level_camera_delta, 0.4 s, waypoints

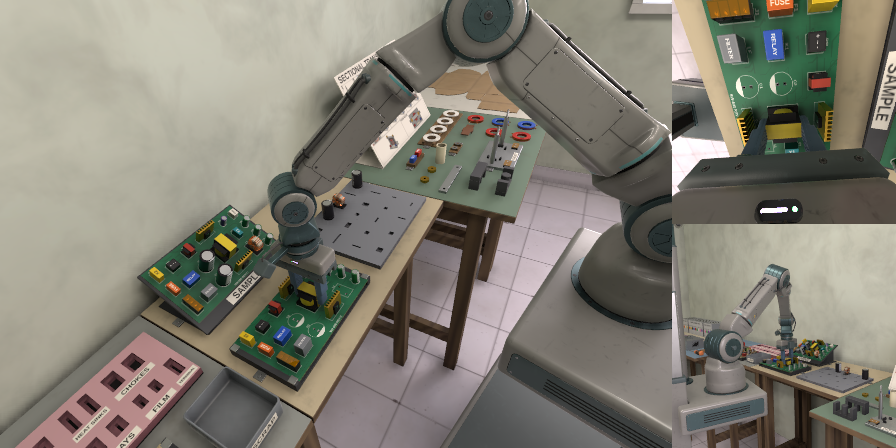R -100 554 481, 0 100 0, -86 0 51, 43. Base. Camera 1398, -6 63 78, 100 9 0

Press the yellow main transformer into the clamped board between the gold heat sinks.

R500498500500500501510 B500500500
